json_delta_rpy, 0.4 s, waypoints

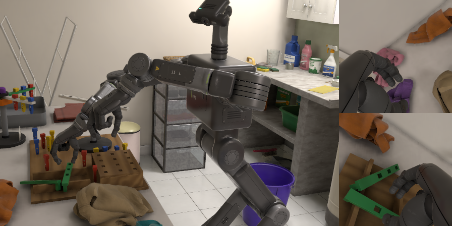R 592 -2 910, 0 0 -100, 98 -22 0, 35, tips 15 22 124, 23 72 125, 6 72 125, -10 40 66, -21 39 60. L 497 312 1124, 0 0 -100, -100 0 0, 30, tips 15 -24 124, 23 -69 125, 6 -69 125, -10 -41 66, -21 -39 59. Base. Camera 684 1395 1542, -32 -90 -30, -95 32 4

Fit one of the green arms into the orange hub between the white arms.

{"right": {"position": {"x": -3.9, "y": -11.8, "z": -55.4}, "rotation": {"roll": -0.2, "pitch": -0.4, "yaw": 0.9}, "grip": 0.37, "thumb": {"thumb_x": 0.0, "thumb_y": -0.6, "thumb_z": 0.0}, "index": {"index_x": 0.2, "index_y": -0.2, "index_z": -0.1}, "middle": {"middle_x": 0.0, "middle_y": 0.6, "middle_z": 0.1}, "ring": {"ring_x": -0.1, "ring_y": 0.3, "ring_z": -0.4}, "little": {"little_x": 0.1, "little_y": 0.0, "little_z": -0.2}}, "left": {"position": {"x": -0.1, "y": 0.0, "z": -0.1}, "thumb": {"thumb_x": -0.2, "thumb_y": 0.5, "thumb_z": 0.3}, "index": {"index_x": 0.0, "index_y": -0.1, "index_z": 0.0}, "middle": {"middle_x": -0.8, "middle_y": 0.5, "middle_z": -0.1}, "ring": {"ring_x": 0.0, "ring_y": 0.1, "ring_z": -0.4}, "little": {"little_x": -0.5, "little_y": 0.0, "little_z": -0.6}}, "base": {"forward": 0.0, "left": -0.1, "turn_left": 0.0}}
